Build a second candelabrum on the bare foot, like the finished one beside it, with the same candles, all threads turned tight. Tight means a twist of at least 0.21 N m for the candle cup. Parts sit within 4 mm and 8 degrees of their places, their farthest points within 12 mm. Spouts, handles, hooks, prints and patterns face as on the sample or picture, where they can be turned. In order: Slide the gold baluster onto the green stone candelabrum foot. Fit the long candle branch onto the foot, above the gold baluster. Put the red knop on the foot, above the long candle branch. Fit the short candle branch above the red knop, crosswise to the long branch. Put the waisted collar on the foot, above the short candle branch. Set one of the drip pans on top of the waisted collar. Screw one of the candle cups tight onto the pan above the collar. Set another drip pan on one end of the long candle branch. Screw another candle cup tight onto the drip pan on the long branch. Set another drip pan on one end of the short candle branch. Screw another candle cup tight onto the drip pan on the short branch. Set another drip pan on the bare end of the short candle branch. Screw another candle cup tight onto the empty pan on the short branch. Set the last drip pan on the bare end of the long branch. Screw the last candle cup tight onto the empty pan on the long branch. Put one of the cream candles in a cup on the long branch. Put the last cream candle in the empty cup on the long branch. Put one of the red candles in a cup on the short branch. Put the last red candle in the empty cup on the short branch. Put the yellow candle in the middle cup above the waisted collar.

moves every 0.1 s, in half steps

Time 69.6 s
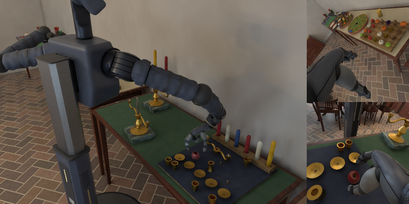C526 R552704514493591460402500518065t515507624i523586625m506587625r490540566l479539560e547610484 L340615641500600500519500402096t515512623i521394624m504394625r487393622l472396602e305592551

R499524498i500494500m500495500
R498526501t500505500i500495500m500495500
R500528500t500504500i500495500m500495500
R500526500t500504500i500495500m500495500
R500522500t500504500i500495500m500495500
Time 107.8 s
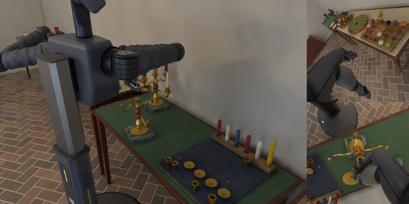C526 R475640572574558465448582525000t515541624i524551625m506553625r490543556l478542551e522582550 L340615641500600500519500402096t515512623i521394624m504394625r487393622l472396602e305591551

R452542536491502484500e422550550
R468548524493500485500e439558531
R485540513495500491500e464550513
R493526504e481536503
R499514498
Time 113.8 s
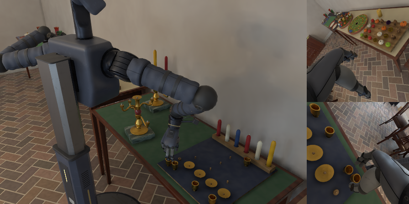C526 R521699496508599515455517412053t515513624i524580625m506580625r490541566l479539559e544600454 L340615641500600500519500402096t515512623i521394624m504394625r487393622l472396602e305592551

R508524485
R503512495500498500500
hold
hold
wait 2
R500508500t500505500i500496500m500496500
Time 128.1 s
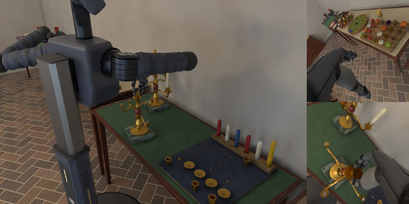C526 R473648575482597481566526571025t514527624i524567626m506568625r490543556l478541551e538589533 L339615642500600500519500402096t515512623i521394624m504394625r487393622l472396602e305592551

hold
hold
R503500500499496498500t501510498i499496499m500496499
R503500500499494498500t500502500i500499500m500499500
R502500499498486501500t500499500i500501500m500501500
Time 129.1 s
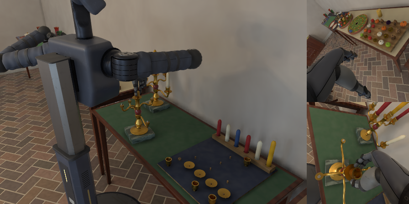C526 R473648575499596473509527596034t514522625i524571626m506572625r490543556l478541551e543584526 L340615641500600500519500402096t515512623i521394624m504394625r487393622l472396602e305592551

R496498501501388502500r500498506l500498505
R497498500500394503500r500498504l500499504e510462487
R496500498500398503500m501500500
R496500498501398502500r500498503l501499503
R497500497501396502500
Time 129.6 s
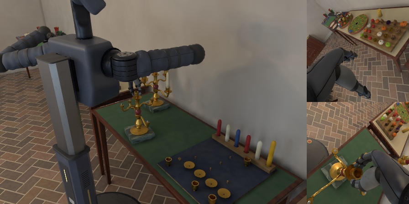C526 R473648575521596484424527560034t514522625i524571626m506571625r490541561l478540555e545578524 L340615641500600500519500402096t515512623i521394624m504394625r487393622l472396602e305592551

R500498497500394500500t501501500r500498503l501499504
R499500496500392500500r500500502l501500502
R499500496500388500500r500500502
R502500496500384500500l500500501e476510539
R502500496500382500500r500501501 Le500500500
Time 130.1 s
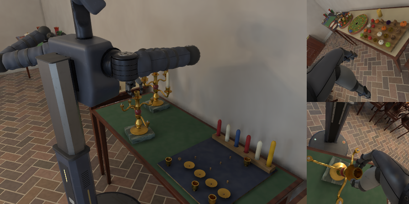C526 R473648575525596509410526466033t515523625i524571626m506571625r490539565l479539559e540581531 L340615641500600500519500402096t515512623i521394624m504394625r487393622l472396602e305591551

R502500496500382500500r500501501e469500544
R503500497500382500500
R504500499500382500500e468490540
R504502499500382500500
R504500499500390500500
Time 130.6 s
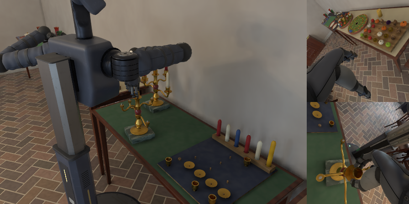C526 R473648575503597526489526404033t515523625i524571626m506571625r490540566l478539560e532580542 L340615641500600500519500402096t515512623i521394624m504394625r487393622l472396602e305592551

R504500499500416500500e483484520
R503500500500444500500
R500500500500472500500
R500500500
hold
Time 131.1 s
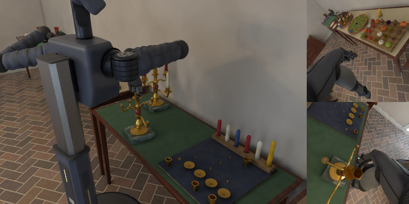C526 R473648575491597524533526409033t515523625i524571626m506571625r490540566l478539560e529578544 L340615641500600500519500402096t515512623i521394624m504394625r487393622l472396602e305592551

hold
R500500500500502500500t500507500i500493500m500495500
R500500500500506500500
R500500500500514500500t500507500i500493500m500495500
R500500500500526500500t500505499i499497499m500498499
R497500500500562500500t501511497i499495498m500496498r500500499l501501498
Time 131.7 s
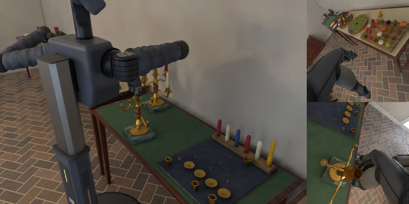C526 R473648575494597525523526406027t514526625i524567626m507568626r490540566l478539560e530579544 L340615641500600500519500402096t515512623i521394624m504394625r487393622l472396602e305592551

R496500501500598500500t503516495i498493497m499493497r500500497e519514479
R496500501500614500500t503516495i499492497m499492497l501500497
R496500501500618500500r500500497l501500497e531508463
R496498501500618500500i499491498r500500497
R497498503502618499500l500500498e532496457
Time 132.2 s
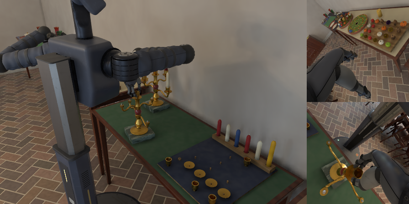C526 R473648575518597518433526431025t515528624i525567625m506568625r490540562l479539556e536582536 L340615641500600500519500402096t515512623i521394624m504394625r487393622l472396602e305592551

R498500504503618500500r500500497l500500498
R498498504501618502500e531488453
R500498506500614500500i498491498r500501497l500501498
R501500504500610500500
R501498504500606500500
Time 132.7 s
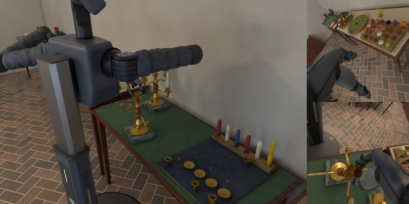C526 R473648575525597493407526526025t515528624i525567626m506568625r490541558l479540553e543579526 L340615641500600500519500402096t515512623i521394624m504394625r487393622l472396602e305592551

R503498503500604500500m500493498r500501498l500501498
R504500505500604500500e507504486 Le500502500
R504500505500604500500
R504498502500606500500r499502499l500501499
R504500502499608498500
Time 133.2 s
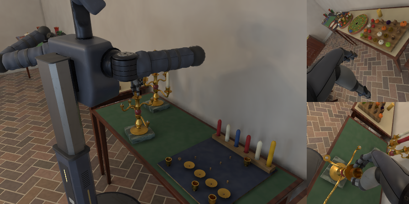C526 R473648575508597476469526591025t515528624i524567626m506568625r490542556l478541551e545581523 L340615641500600500519500402096t515512623i521394624m504394625r487393622l472396602e305592551

R506500500499612498500
R506500500500616500500e476522539
R504500499500616500500
R506500498499608498500
R504500499499590498500e473520539
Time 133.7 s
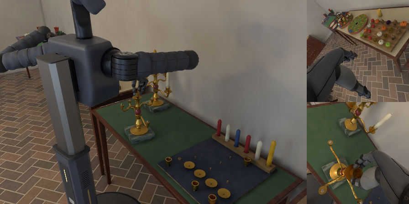C526 R473648575483597481563526574025t515527624i524567626m506567625r490543556l478542551e539588532 L340615641500600500519500402096t515512623i521394624m504394625r487393622l472396602e305592551

R503498497499552498500
R502498499500518500500
hold
R503498500498500501500
hold
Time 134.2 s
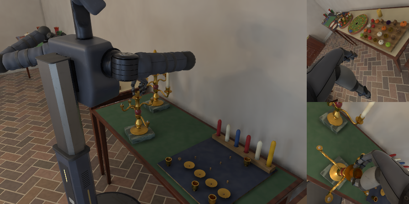C526 R473648575479597485578526557025t515527624i524567626m506567625r490543556l478542550e537589535 L340615641500600500519500402096t515512623i521394624m504394625r487393622l472396602e305592551

hold
R502498499500498500500t500511498i499494499m500496499
R502498499500494500500t500503500i500498500m500499500
R500500500500488500500t500499500i500501500m500501500
R500500500500474500500t500498500i500502500m500502500
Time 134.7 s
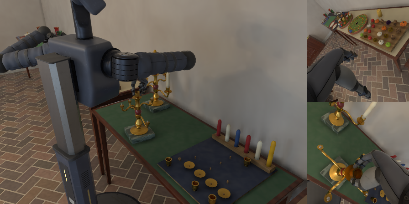C526 R473648575480597484576525560027t516525625i524567626m506568626r490543556l478542550e537589535 L340615641500600500519500402096t515512623i521394624m504394625r487393622l472396602e305592551

R498500501498438501500t500497500i500504500m500504500
R497500503498402501500e527474461
R496498501500386500500
R496500498501382502500m500500499r500499502l500499501
R496500498501382502500m500499500r501497503l501497503e521474463
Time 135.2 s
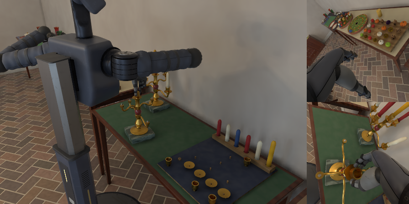C526 R473648575499596473505527596034t516523625i525571626m506571625r490543556l478542551e543583526 L340615641500600500519500402096t515512623i521394624m504394625r487393622l472396602e305591551

R497500500501386502500t500500499i499500499r500499505l500498504e514460480
R497498500500392500500r500499504l501498506
R496498498500398500500
R497500497500400503500r500500502l501500504
R499500496500400503500r500500502
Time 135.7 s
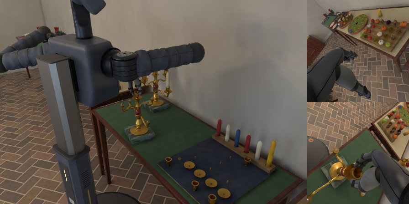C526 R473648575521596484422527556033t516523624i524571625m506571626r490541562l478539557e544577524 L340615641500600500519500402096t515512623i521394624m504394625r487393622l472396602e305592551

R499500496500396500500r500500502
R499500496502390499500r500500502l500500501e483512533
R499500496500388500500r500500502
R502500496500384500500e476514539
R502500496500382500500
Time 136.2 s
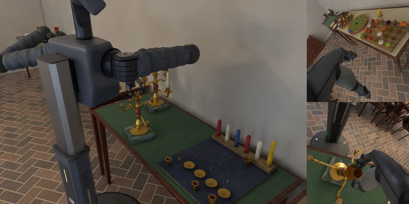C526 R473648575524596510411526463033t516523624i524571625m506571626r490541565l478539559e540580532 L340615642500600500519500402096t515512623i521394624m504394625r487393622l472396602e305592551

R503500497500382500500r500499501e466498547
R503500497500382500500
R504500499500382500500e470490539
R504500499500384500500
R504500499500396500500
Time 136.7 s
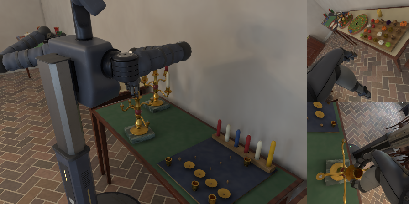C526 R473648575502597526492526404033t516523624i524571625m506571626r490540566l478539559e532579542 L340615642500600500519500402096t515512623i521394624m504394625r487393622l472396602e305593551

R503500500500414500500e483490520
R503500500499452498500
R502500499499484498500
R500502500500498500500
hold
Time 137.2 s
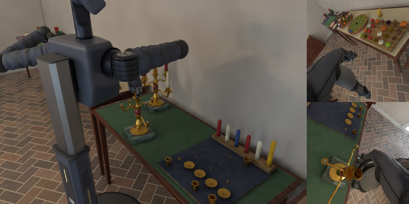C526 R473648575492597524531526408033t516523624i524571625m506571626r490540566l478539559e529578545 L340615641500600500519500402096t515512623i521394624m504394625r487393622l472396602e305592551

Rt499504500i500496500m500494499
R500500500500504500500
R499500498500506500500m500498500
R500500500500514500500t500499500i500496500m500501500
R498500501500528500500t500501500i500501500m500499500
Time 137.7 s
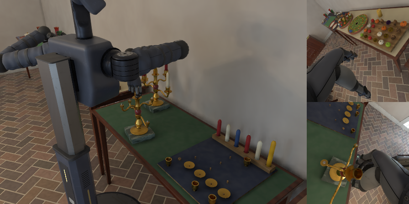C526 R473648575494597525523525406029t515524624i524567625m506569626r490540566l478539559e529578544 L340615641500600500519500402096t515512623i521394624m504394625r487393622l472396602e305592551

R497500500500566500500t501507499i500498500m500495499e514504488
R494500500501600502500t501512498i499496499m500493498r500500497l501500497
R496498501500616500500t501514496i499493498m500492497
R497500503500618500500r500500497e530506464
R497500503500618500500t501513496i499492498m500491497r500500497l501501498
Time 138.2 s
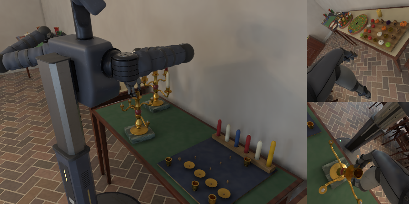C526 R473649575517597519437526426026t515527624i524568625m506568625r490540562l479539556e535581538 L340615641500600500519500402096t515512623i521394624m504394625r487393622l472396602e305592551

R498498504502618499500t502513497l501501498
R498498504502618499500r500500497l500500498e531490456
R500498506501618502500r500500497l500500498
R502498506501614502500
R503498503502610499500r500501498l500501498e517474470
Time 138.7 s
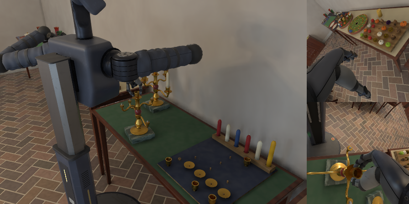C526 R473649575525597494406526521026t515527624i524567625m506567625r490540559l479540553e543579527 L340615641500600500519500402096t515512623i521394624m504394625r487393622l472396602e305592551

R503500503502604499500
R503500503500600500500e510496481
R504498502500600500500r500501499l500501499
R504498502500602500500
R504500502500604500500
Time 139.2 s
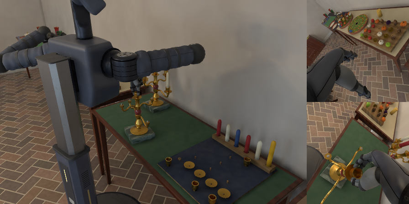C526 R473649575510597476462526589026t515527624i524567625m506567625r490541557l478542552e545578523 L340615641500600500519500402096t515512623i521394624m504394625r487393622l472396602e305592551

R506500500499608498500r499501499
R506500500499612498500
R504500499500616500500
R506500498500618500500e472522545
R506500498500616500500
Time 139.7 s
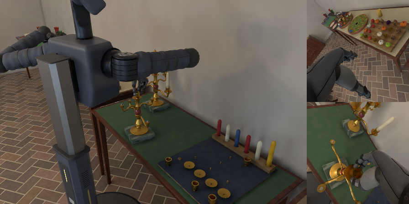C526 R473649575484597480558526577026t516526624i524567625m506567625r490542556l478542551e540584531 L340615641500600500519500402096t515512623i521394624m504394625r487393622l472396602e305592551

R503500497499604498500
R502498499499562498500
hold
hold
Rt501514497i499494499m500494498r500501499
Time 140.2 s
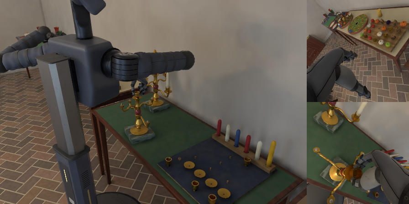C526 R473649575478597487583525550025t515526624i524567625m506567625r490542556l478542551e536589536 L340615641500600500519500402096t515512623i521394624m504394625r487393622l472396602e305592551

Rt500507498i499497499m500497499r500501500
R502500499498496501500t500499500i500500499m500501500r500499500
R500500500500488500500t500498500i500502500m500502500r500499500
R500498500500474500500t500497500i500503500m500503500
R498500501500438500500e520476478
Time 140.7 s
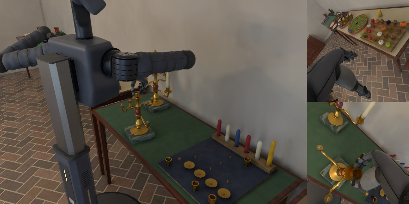C526 R473649575481597483574526562031t515523624i524569625m506569626r490541556l478542551e536588535 L340615641500600500519500402096t515512623i521394624m504394625r487393622l472396602e305592551

R498500501498402501500
R496500501500384500500m500501500r500500501l500499501e531470456
R496498501501382502500r500499502l501498502
R497500500501384502500r500499506l501498503
R497500500501386502500r500499504l501499505e516468473
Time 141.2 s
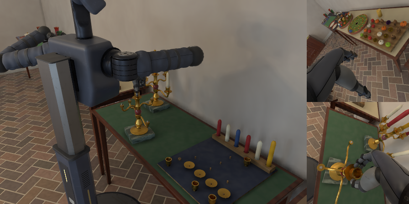C526 R473649575505597474482526595033t515522624i524570625m506571626r490540560l479540554e544581525 L340615641500600500519500402096t515512623i521394624m504394625r487393622l472396602e305592551

R496500498500392500500r500500503e505458488 Le499498498
R496498498500398500500r500500502l500500503
R496500498498402501500r500500502
R497500497500402503500r500500502l500500502
R499500496501400502500r500500502
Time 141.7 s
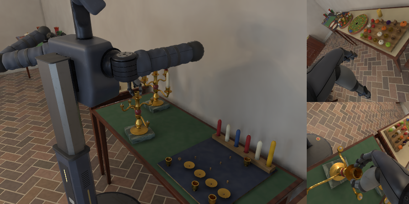C526 R473649575524597489413526541033t515522624i524570625m506571626r490540564l478539558e544575525 L340615641500600500519500402096t515512623i521394624m504394625r487393622l472396602e305591551

R500500494500394500500r500500502
R500500497500388500500r500500502
R499500496500384500500e477512541
R502500496500382500500
R502500496500382500500
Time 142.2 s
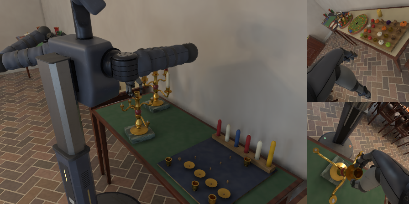C526 R473649575521597515421526444033t515522624i524570625m506571626r490540566l478539559e539579533 L340615641500600500519500402096t515512623i521394624m504394625r487393622l472396602e305591551

R503500497500382500500e470502542
R506500498500382500500
R504500499500384500500l501500501e469488537
R502500499500396500500
R503500500500416500500
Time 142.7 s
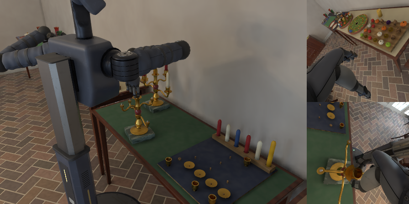C526 R473649575498597526507526404033t515522624i524570625m506571626r490540566l479539560e531578543 L340615641500600500519500402096t515512623i521394624m504394625r487393622l472396602e305591551

R503500500500450500500
hold
hold
hold
R500500500500502500500t500505500i500496500m500494500
R500500500500506500500
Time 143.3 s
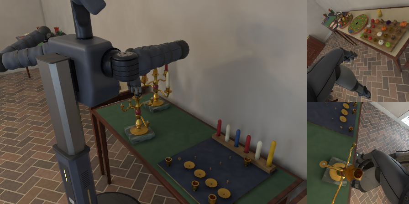C526 R473649575494597525520526406032t515523624i524570625m506570626r490540566l479539560e530578544 L340615641500600500519500402096t515512623i521394624m504394625r487393622l472396602e305591551

R500500500500514500500t500505500i500496500m500497499
R500500500500526500500t500501500i499500500m500498499e502496496
R497500500500562500500t501512497i499496499m500493497r500500499l500500499
R496500501500598500500t503524492i498490497m500487495r500500497l500500497
R496500501500614500500t504526491i498488497m499486495e527506470
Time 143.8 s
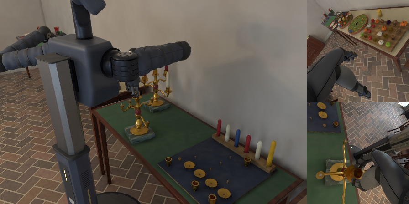C526 R473649575507597525477526406026t514527624i524567625m506568625r490540565l479540559e532579541 L340615642500600500519500402096t515512623i521394624m504394625r487393622l472396602e305591551

R497500503500618500500t503520494i499490497m499488496r500500497
R497500503500618500500t503521493i499489497r500500497l501500498
R498500504503618500500t503524492i499488497m500486495l501501498e532496454
R500500506502618499500t502520494i498491498m500489496r500500497l501501498
R501500504500618500500t502521493i498490497m500488496r500500497l500500498e524482461
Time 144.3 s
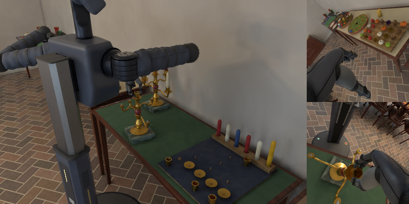C526 R473649575526597505406526478025t515528624i524567625m506567625r490540561l479540555e540579531 L340615641500600500519500402096t515512623i521394624m504394625r487393622l472396602e305591551

R501500504500612500500t503524492i498488497m500487495l500500498 Le500506500
R502500506502606499500t503528490i498486496m500485494r500501497l500500498
R504500505502602499500l500501498
R503500503500600500500t503525491i498488496m499486495e513524478
R505500503500602500500t503521493i498490497m499488496r499501499l500501499e508542485 Le500504500
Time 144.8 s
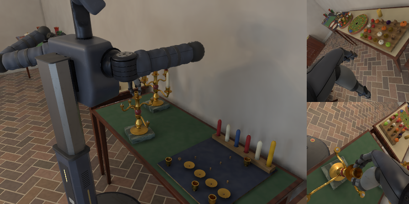C526 R473649575519597482430526566024t514527624i524566625m507567625r490541557l479541552e545577523 L339615641500600500519500402096t515512623i521394624m504394625r487393622l472396602e305592551

R505500503499606498500l500501499
R505500503499608498500t505524492i498489497m499487495r500501499
R507500502499614498500t505527490i497487496m499485494r500501499
R508500501500616500500t506529489i497486496m499484494r500502499
R507500499500606500500e476516539
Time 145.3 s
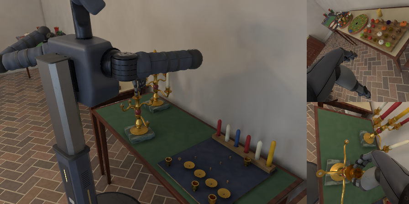C526 R472649575494597475519526595024t512528624i525566625m506567625r490542556l478542551e543585526 L339615641500600500519500402096t515512623i521394624m504394625r487393622l472396602e305592551

R507498499499588498500t509528489i497487496
R507500499499552498500
R506500498497520500500
Rt513530489
hold
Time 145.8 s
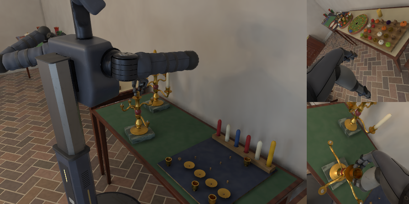C526 R473649575485597480556525579024t510527624i524566625m506567625r490543556l478542551e540587531 L340615641500600500519500402096t515512623i521394624m504394625r487393622l472396602e305592551

Rt509521493i498491497m500490496
R500498500t502506499i499497499m500497499
R500496500t500499500i500501500m500501500
Rt500498500i500502500m500502500
R500498500t500497500i500503500m500504500
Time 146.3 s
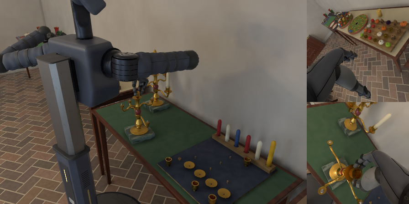C526 R473648575485597479556526579029t510525624i524568625m506568626r490543556l478542551e540587531 L340615641500600500519500402096t515512623i521394624m504394625r487393622l472396602e305592551

hold
Rm500502500
R500498500t501494500i500504500m500504500r500499502l500499501
R502488499t503493500i500506500m500506499r500498504l501498503
R503476497t504494500i499506500r500496505l501498506
R513462491493496504500m500503500r500498506l500500504
